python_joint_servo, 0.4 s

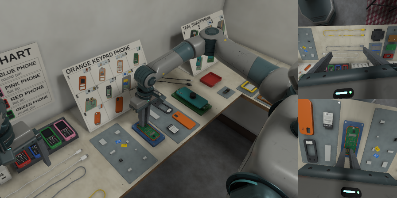R joints 91 26 -101 105 -91 80 -94, 568 -77 835, -1 0 -100, 13 99 0, 15. L joints 109 62 -96 99 101 -100 37, 576 429 1027, 0 0 -100, 0 100 0, 128. Torso joints 636. Base. Camera 134 476 1616, 44 -59 -67, -78 -63 4
right.servo_j([1.596, 0.452, -1.757, 1.829, -1.592, 1.394, -1.638])
right.gripper.move(0.015)
left.servo_j([1.908, 1.082, -1.669, 1.723, 1.757, -1.742, 0.649])
left.gripper.move(0.128)
torso.move(0.636)
base.move(0.000, 0.000, 0.000)

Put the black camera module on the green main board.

right.servo_j([1.611, 0.430, -1.743, 1.836, -1.579, 1.407, -1.507])
